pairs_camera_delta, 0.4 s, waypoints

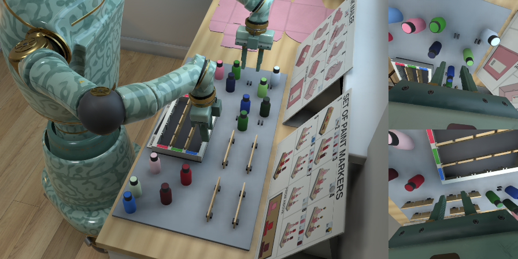R 36 6 1177, 11 69 72, 23 -72 66, 36. L 181 -203 1355, -4 81 59, 96 19 -19, 36. Base. Camera 983, -1 -68 -74

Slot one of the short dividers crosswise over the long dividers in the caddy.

R: position x=+5 y=+35 z=-33 rotation rx=+0.9 ry=+17.1 rz=+20.7 | L: position x=+0 y=+0 z=+0 | base forward=+0 left=+0 turn_left=+0.0
